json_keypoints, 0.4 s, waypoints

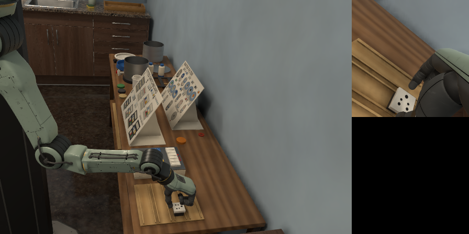R 443 484 54, 2 3 -100, 37 93 3, 31, tips 20 21 149, 20 91 150, 8 52 90, -13 48 80. Base. Camera 1085 -116 927, -67 55 -49, 58 81 12
{"arm": {"points": [440.6, 480.5, 174.2, 433.2, 459.9, 53.5, 452.2, 507.2, 55.0], "thumb": [19.6, 21.3, 148.6], "index": [19.7, 90.8, 149.7], "middle": [8.0, 52.1, 89.8], "ring": [-13.3, 48.4, 79.9]}, "base": [0.0, 0.0, 0.000]}

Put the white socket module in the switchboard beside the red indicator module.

{"arm": {"points": [440.9, 480.8, 159.2, 433.2, 459.4, 38.6, 452.2, 506.7, 39.8], "thumb": [19.7, 20.4, 148.6], "index": [19.0, 91.4, 150.3], "middle": [7.9, 52.2, 89.2], "ring": [-13.2, 48.3, 79.4]}, "base": [-0.2, 0.0, -0.001]}
